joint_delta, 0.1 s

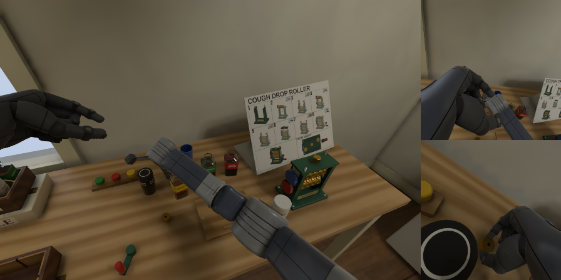R joints -29 66 -40 34 11 -65 45, 615 183 17, 0 0 -100, 98 18 0, 12, tips 15 27 124, 16 65 125, 7 44 73, -10 40 65, -21 39 59. L joints 70 83 -20 128 90 -98 100, 378 205 401, 41 -71 -57, -87 -50 0, 19, tips 15 -23 124, 15 -70 126, 6 -44 74, -10 -40 66, -21 -39 59. Torso joints 549. Base. Camera 119 5 582, 78 3 -63, 4 -100 0

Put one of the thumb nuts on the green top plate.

R500501500501500499500488t502518495i502483494m500500498r500500498l500500498 L500500500500500500500499t500500501i500500500m500500500r500500499l500500500 B500500500
